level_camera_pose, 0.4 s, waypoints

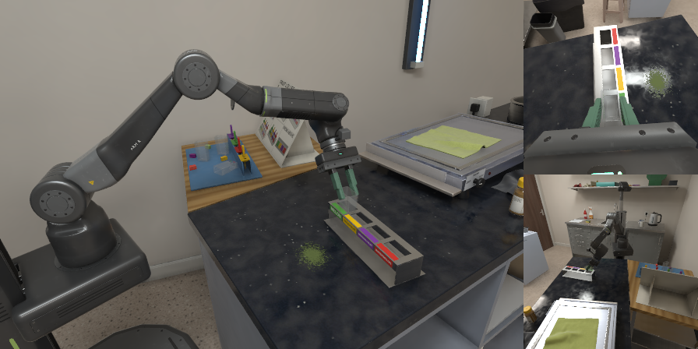R 197 461 765, 19 80 -56, -94 -1 -33, 31. Base. Camera 1366, -4 45 89, 100 8 0
R549615441519580444406499467031 B500500500

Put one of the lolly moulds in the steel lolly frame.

R549620441519580443406499467046
